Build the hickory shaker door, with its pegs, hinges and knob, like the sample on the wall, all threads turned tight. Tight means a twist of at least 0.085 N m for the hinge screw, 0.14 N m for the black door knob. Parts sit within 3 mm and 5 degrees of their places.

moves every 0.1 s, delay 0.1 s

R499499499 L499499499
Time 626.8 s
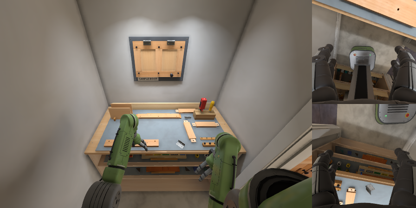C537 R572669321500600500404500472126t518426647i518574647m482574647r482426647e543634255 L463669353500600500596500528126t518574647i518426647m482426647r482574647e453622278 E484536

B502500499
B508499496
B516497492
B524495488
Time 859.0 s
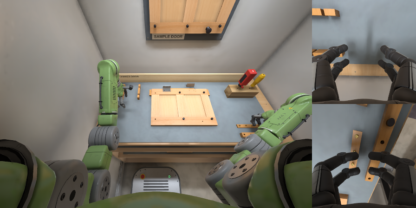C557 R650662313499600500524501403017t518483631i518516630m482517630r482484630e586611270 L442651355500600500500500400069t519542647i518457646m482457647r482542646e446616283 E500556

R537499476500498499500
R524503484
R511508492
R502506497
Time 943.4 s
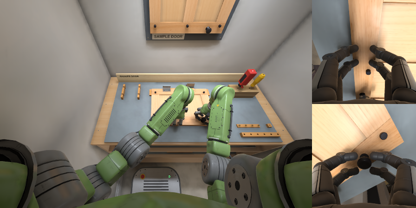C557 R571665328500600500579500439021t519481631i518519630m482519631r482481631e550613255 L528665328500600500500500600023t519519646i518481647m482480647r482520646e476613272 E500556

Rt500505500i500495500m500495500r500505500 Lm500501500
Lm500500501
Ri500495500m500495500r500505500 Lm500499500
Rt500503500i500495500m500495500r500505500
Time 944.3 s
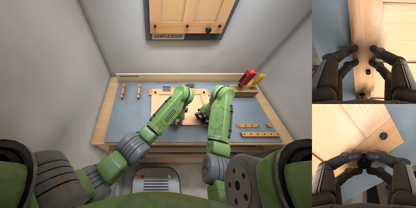C557 R571664328500600500579500439006t519490631i518512631m482513631r482489631e550613255 L527665328500600500500500600023t519519646i518480646m482481646r482519646e476613272 E500556

R500500499t500501498i500492496m500493497r500507497
Rt500503497i500489495m500490495r500509496
Ri500491496m500492496e501514504 Li500499502
R499499500500514500500i500493497 Lr500501501
R499499500500536500500r500508496
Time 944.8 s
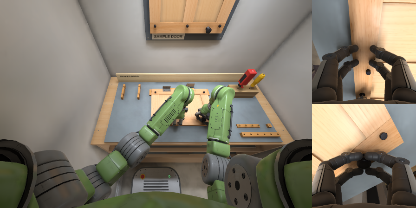C557 R571665328500600500579500439002t519491630i518509630m482509630r482491630e550614255 L527665328500600500500500600023t519519646i518480646m482481646r482519646e476613272 E500556

R499500500500549500500t500503498i500493496m500493496r500508496 Lr500501501
R499500500499553500500t500504498i500492496m500492496r500509495 Li500498501
R499500499499554500500t500505497i500490495m500491495r500510494
R499500500500554500500m500490495r500511494
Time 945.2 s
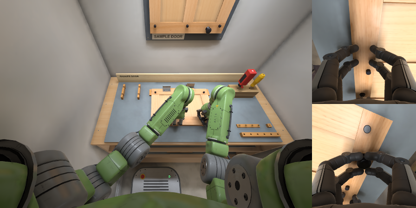C557 R571665328500600500526500403001t519491629i518509630m482509629r482492630e550617256 L527665328500600500500500600022t519519646i518481647m482480646r482520647e476613272 E500556

R499500500500554500500 Li500498501
R499501500499554500500t500503499i500492496r500508496
R499501500499553500500i500492496
R499501500500553500500
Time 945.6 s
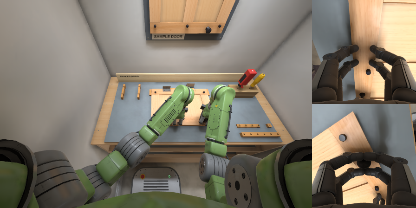C557 R571664328500600500456500410000t519494628i518506629m482507628r482495629e551622257 L527665329500600500500500600023t519519646i518481647m482480646r482520647e476613272 E500556

R499501500500540500500m500492496
R499501500499518500500t500504499r500509496
hold
R499502500500500500500 Lr500501500
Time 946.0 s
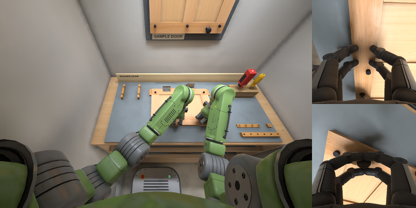C557 R571664328500600500410500456000t519494628i518506629m482507629r482495629e551625258 L527665329500600500500500600023t519519646i518481647m482480646r482519647e476613272 E500556

Ri500491495m500491495 Li500497501
hold
hold
hold
Rr500509495
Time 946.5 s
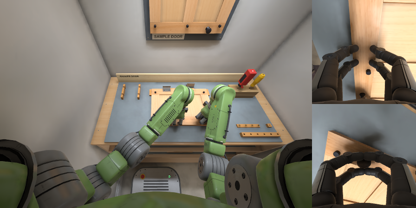C557 R571664328500600500410500457000t519494628i518506629m482507629r482495629e551625258 L527665329500600500500500600023t519519646i518481646m482480646r482520646e476613272 E500556

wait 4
R500502500
Lm500500501
hold
hold
hold
Li500496501
hold
hold
R499502500499522500500e500498499
R499502500499541500500e500497499
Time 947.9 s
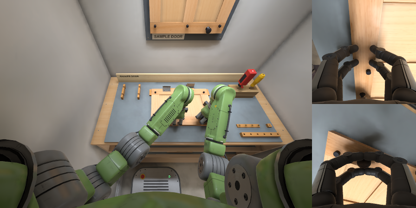C557 R571664328500600500410500457000t519494628i518506629m482507629r482495629e551625258 L528665329500600500500500600023t519519646i518480646m482480647r482520647e476613272 E500556

R499502500500531500500
R499502500500512500500 Lr500500501
Rt499505498
hold
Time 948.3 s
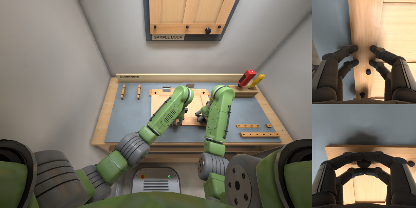C557 R571665328500600500400500496000t519494629i518505630m482507629r482495629e551625258 L528666329501600500500500600023t519519646i518480646m482480647r482520647e476614272 E500556

R500502500500501500500
R500502500500505500500m500490495 Li500498501m500501500r500500499
R499502500500509500500
R499502500500507500500
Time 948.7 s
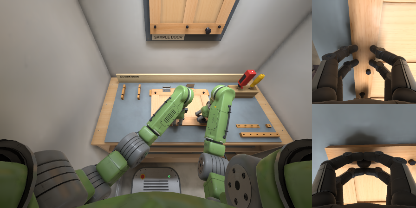C557 R571665328500600500400500501000t519493629i518505630m482508629r482496629e551625258 L528666329501600500500500600024t519519646i518480647m482480647r482519647e476614272 E500556

Rm500490495
R500503500499500500500t500501499i500498497m500495497r500502497 Li500498502r500500501
R499503500499498500500t500493501i500508500m500505500r500492500
Rt500488502i500515501m500511501r500485501
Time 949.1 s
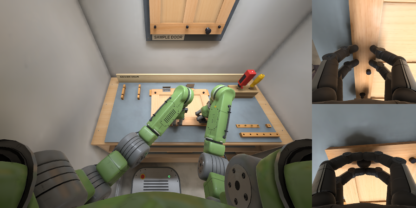C557 R571665328500600500400500504000t519493629i518504629m482508629r482496629e551625258 L528666329500600500500500600023t519519646i518480647m482481647r482519647e476614272 E500556

Rt500486504i500517502m500512502r500483502
R500500500t500490501i500520503m500509501r500480503
Rt500497500i500523505r500478505 Lm500499500r500501500
Ri500526505r500475506 Li500499501
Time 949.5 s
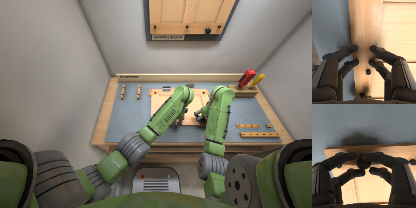C557 R571666328499600500400499502009t519479631i518505626m482519630r482495626e551626258 L527666328500600500500500600023t519519646i518480647m482481647r482519647e476614272 E500556

Rt500502500i500529506r500472507
Ri500531506r500468507
Ri500534506r500465507
Ri500537507r500462508
Ri500540507r500459508
Ri500542507r500457508 Lr500501500
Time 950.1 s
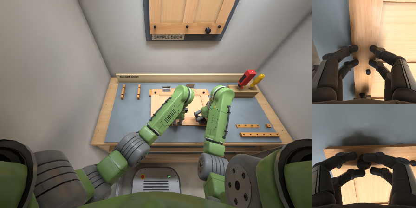C557 R571666328500600500400500500009t519480631i518506625m482520630r482495624e551626258 L527666328500600500500500600023t519519646i518480647m482481647r482519647e476614272 E500556

Ri500543508r500456509
R499497500500501500500i500544508r500455509 Li500500501
R499497500500496500500r500454509
R499497500500495500500i500545509r500454510
R498499499500498499500i500516503r500484503
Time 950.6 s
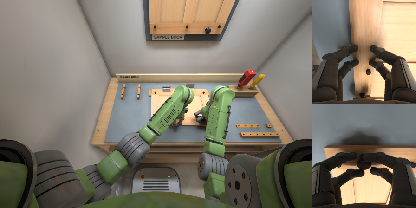C557 R571666328499600500400499495026t519480631i518522631m482520630r482477631e551625258 L527666328500600500500500600023t519519646i518480647m482481647r482520647e476614272 E500556

Ri500484498r500517498
R499500499500501500500i500476497r500525496
Ri500481497r500519496 Li500500501r500499500
Li500500501
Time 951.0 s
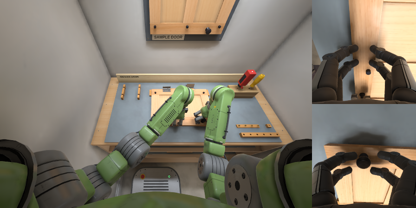C557 R571665328500600500400500493033t519480631i518530633m482520630r482470633e551625257 L528666328500600500500500600023t519519646i518480647m482481647r482520646e476614272 E500556

Rr500504499 Li500500501
Li500501500
R500495500 L498499499
R499485501 L498489499r500501500
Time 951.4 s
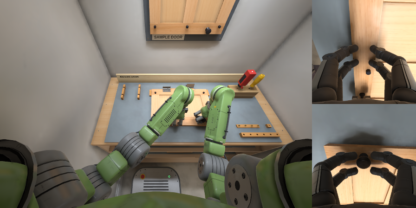C557 R571665328500600500400500493024t519480631i518520631m482520630r482479630e551625257 L528666328500600500500500600023t519519646i518480647m482481647r482519646e476614272 E500556

R498479506500497500500 L493479501
R498480514500490500500 L482478504
R498484522500485500500 L469483508
R497487527500483500500 L458488513
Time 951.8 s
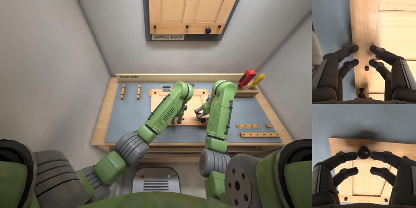C557 R570659331500600500401500486024t519480631i518520631m482520630r482480630e551620261 L524660329500600500500500600022t519519646i518481647m482480647r482520646e474611271 E500556

R496487530501482500500 L451492515
R497487530501482500500 L449493515
R497486530501482499500 L449493515
R497486529501482499500 L450492514
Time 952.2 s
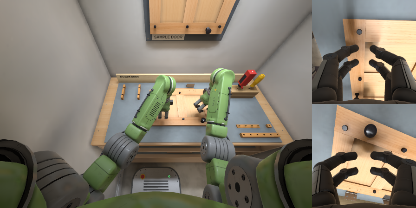C557 R570653344499600499408499461024t519480631i518520631m482520630r482480630e554614273 L504655335501600500500500600022t519519646i518481647m482480647r482520646e465610270 E500556

R497487528501482500500 L450492514
R498488527501483500500 L450493514e486498505
R498489524501485500500 L450493515e486498507
R498491518501489500500 L450493515e487499509
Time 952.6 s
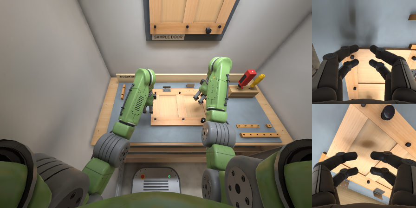C557 R569648357500600499422500437024t519480631i518520631m482520630r482480630e555607285 L483652342501600500500500600022t519519646i518481647m482480647r482520646e458608271 E500556

R498494511501493500500 L450492515e487497511
R498497504 L450492515
L451492514
R500499498 L454493513
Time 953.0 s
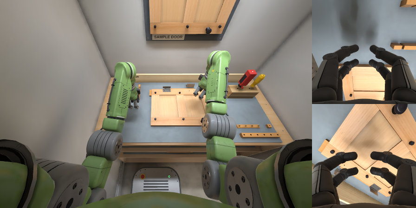C557 R568645363500600499430499429024t519480631i518520631m482520630r482480630e555604289 L464649348501600500500500600022t519519646i518481647m482480647r482520646e452606274 E500556

L461494511
L471495508
L482497505
L492498501
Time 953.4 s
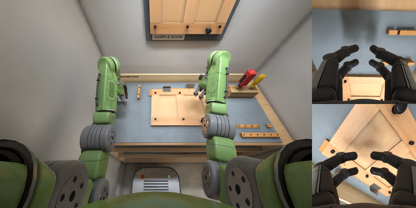C557 R568645363500600500430500429024t519480631i518520631m482520630r482480630e555604289 L444647354501600500500500600022t519519646i518481647m482480647r482520646e446603279 E500556

hold
hold
hold
hold
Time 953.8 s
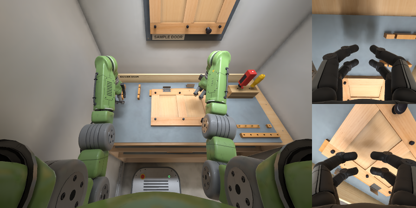C557 R568645363500600500430500429024t519480631i518520631m482520630r482480630e555604289 L442646354500600500500500600022t519519646i518481647m482480647r482520646e446603279 E500556

hold
R500504499 L500504499
R500510499e500503500 L500510499e500510502
R500514499e500506500 L500514499e500513502
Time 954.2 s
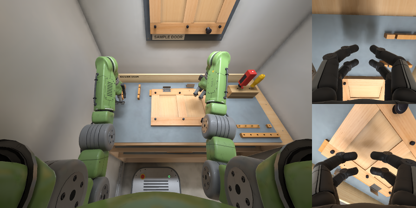C557 R568647363500600500430500429024t519480631i518520631m482520630r482480630e555604289 L442648354500600500500500600022t519519646i518481647m482480647r482520646e446603279 E500556

R500512499e500509501 L500512499e500511502
Re500507502 Le499507502
Re500503502 Le499504502
Re500501502 Le499502502
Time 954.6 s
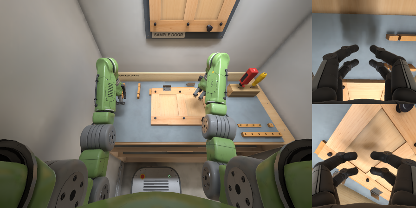C557 R568648363500600500430500429024t519480631i518520631m482520630r482480630e555604289 L442649354500600500500500600022t519519646i518481647m482480647r482520646e446605279 E500556

hold
hold
hold
Rt500494505i500505505m500505505r500495505
Rt500481513i500520514m500520515r500480515
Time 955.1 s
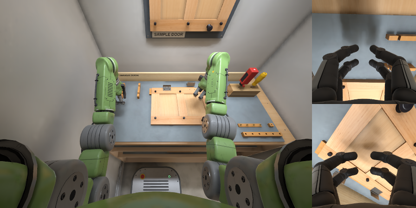C557 R568647363500600500430500429024t519480631i518520631m482521631r482479631e555604289 L442648354500600500500500600022t519519646i518481647m482480647r482520646e446605279 E500556

Rt500462517i500540517m500540517r500460517
Rt500459511i500545510m500544510r500456510
Rt500466502i500530502m500529502r500471502
Rt500482498i500517498m500517498r500483498
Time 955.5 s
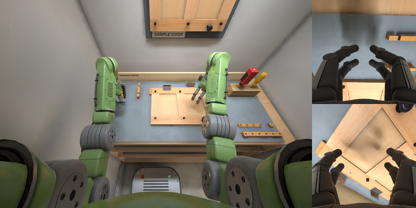C557 R568647363500600500430500429096t519444649i518557649m482557649r482443649e555604289 L442648354500600500500500600022t519519646i518481647m482480647r482520646e446605279 E500556

Rt500492498
hold
Rt500504500i500498500m500498500r500502500
R499500499500502500500t500511500i500492500m500491500r500509500
R499500500500505500500t500513500i500489500m500488500r500512500
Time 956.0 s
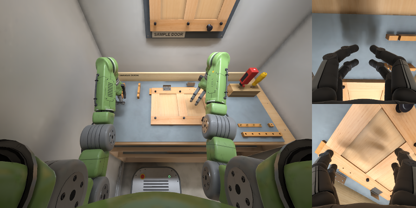C557 R568647363500600500430500429126t519427647i518573647m482573647r482427647e555604289 L442648354500600500500500600022t519519646i518481647m482480647r482520646e446605279 E500556

R500499502500510499500t500510500i500489500m500489500r500511500
R500499503500514499500t500506500i500490500m500489500r500511500
R499499503500516500500t500504500i500490500m500489500r500511500
R499499504500518500500t500504500i500490500m500489500r500511500
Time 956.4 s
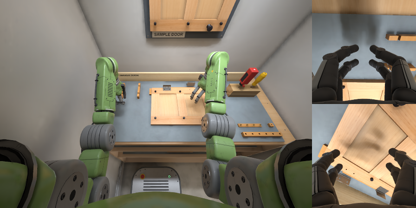C557 R568647364501600500421500439102t519442647i518560647m482559647r482441647e555604290 L442648354500600500500500600022t519519646i518481647m482480647r482520646e446605279 E500556

R499499504500518499500t500505500i500490500m500489500r500511500
R499500503500518499500t500507500i500489500m500489500r500511500
R500499504501519499500t500508500i500489500m500489500r500511500
R500499504501519500500t500508500i500489500m500488500r500511500
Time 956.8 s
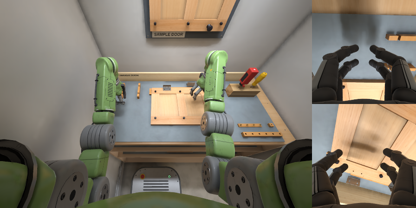C557 R568647366501600499407501463083t519448647i518547647m482545647r482455647e555605293 L442648354500600500500500600022t519519646i518481647m482480647r482520646e446605279 E500556

R499499504500519500500t500508500i500489500m500488500r500512500
R499499504500519499500t500509500i500488500m500488500r500512500
R499499504500518499500t500509500i500488500m500488500r500513500
R499499504500518500500t500511500i500487500m500489500r500512500
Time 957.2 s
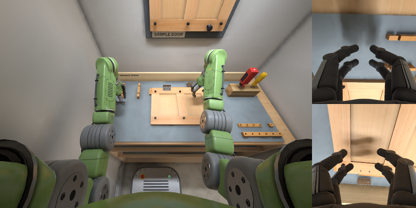C557 R568647368502600499401502488063t519457647i518536647m482533647r482467647e555606295 L442648354500600500500500600022t519519646i518481647m482480647r482520646e446605279 E500556

R499499504500519500500t500512499i500494499m500494499r500506499
R499499504500519499500t500513499i500494499m500496499r500504499
R500499504500519499500t500503499m500497499r500503499
R500499504501519499500t500503499i500491498m500492498r500508498
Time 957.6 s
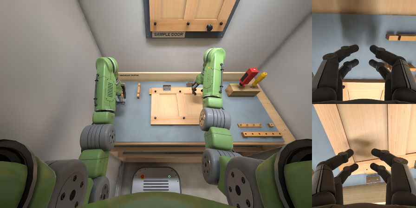C557 R567647371502600498402503520034t519473646i518523647m482521646r482479646e555606298 L442648354500600500500500600022t519519646i518481647m482480647r482520646e446605279 E500556

R499499504501518499500t500503500i500498500m500499500r500501500e500498506
R499499504500518500500m500501501e500495507
R500499503500519500500t500503501e501497506
R500499504500518499500t500501500i500499500m500499500r500501500
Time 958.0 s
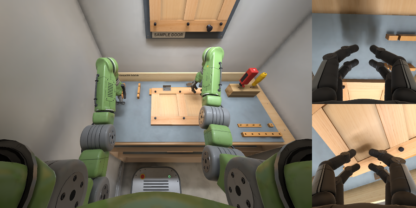C557 R567647373503600498410504543026t519476646i518518646m482518646r482483646e555606301 L442648354500600500500500600022t519519646i518481647m482480647r482520646e446605279 E500556

R499499504500514499500t500505499i500492498m500492498r500508498
R499499504501509500500t500501500i500499500m500499500r500500501
R499499502501504500500t500501501i500503501m500503501r500497501
Rm500505501
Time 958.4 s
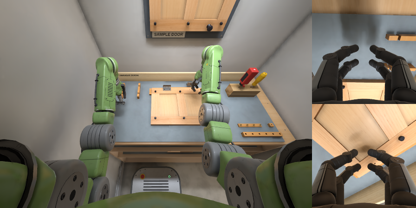C557 R567647375503600497424504565019t519480646i518515645m482515645r482485645e555605303 L442648354500600500500500600022t519519646i518481647m482480647r482520646e446605279 E500556

R500499499
Ri500501500
R500499499500499500500
R500499501500493500500
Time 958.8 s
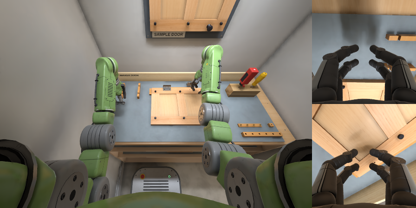C557 R567647376503600497424504565024t519480647i518520647m482520647r482480647e555605303 L442648354500600500500500600022t519519646i518481647m482480647r482520646e446605279 E500556

R499499504500485499500
R499499505501481499500
R499499506501481499500
R499499506501481499500
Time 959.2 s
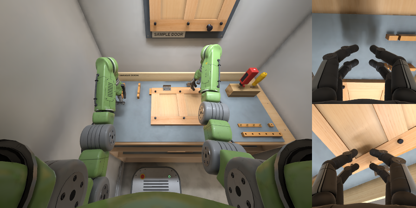C557 R567647378504600499412504547024t519480647i518520647m482520647r482480647e555604304 L442648354500600500500500600022t519519646i518481647m482480647r482520646e446605279 E500556

R499499506501481499500
R499499505501481499500
R499499505501481499500
R499499506501482500500
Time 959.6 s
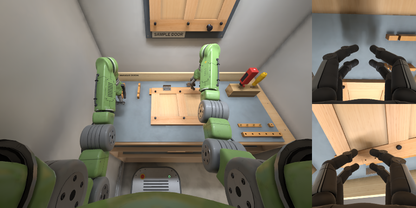C557 R567647381506600501402506520024t519480647i518520647m482520647r482480647e554603305 L442648354500600500500500600022t519519646i518481647m482480647r482520646e446605279 E500556

R499499506500482500500
R499499505500481499500
R500499506501481499500
R499499505501481499500
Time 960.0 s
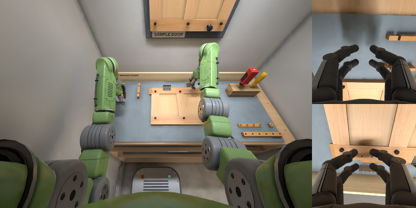C557 R566647384506600503401506491024t519480647i518520647m482520647r482480647e554601307 L442648354500600500500500600022t519519646i518481647m482480647r482520646e446605279 E500556

R500499505501482499500
R499498506501482499500
R500499506501481499500
R499500505501481500500
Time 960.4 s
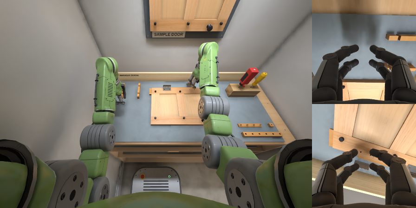C557 R566647388506600506407508464024t519480647i518520647m482520647r482480647e554600308 L442648354500600500500500600022t519519646i518481647m482480647r482520646e446605279 E500556

R500499505501482500500
R499498506501481499500
R499499506501481499500
R499499505501482499500
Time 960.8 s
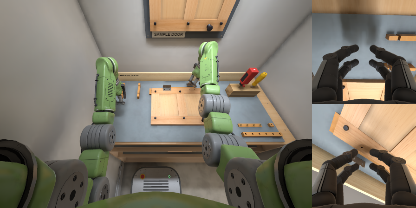C557 R566647391505600508421509439024t519480647i518520647m482520647r482480647e554598309 L442648354500600500500500600022t519519646i518481647m482480647r482520646e446605279 E500556

R500499505501482499500
R500499506501481499500
R500499506501481499500
R499499506501481500500
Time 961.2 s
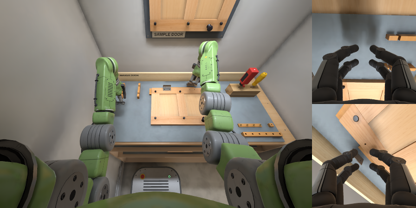C557 R566647394504599510442510419024t519480647i518520647m482520647r482480647e555596311 L442648354500600500500500600022t519519646i518481647m482480647r482520646e446605279 E500556

R499499505501481500500
R499499505501482499500
R500499505501482499500
R499499505501481499500
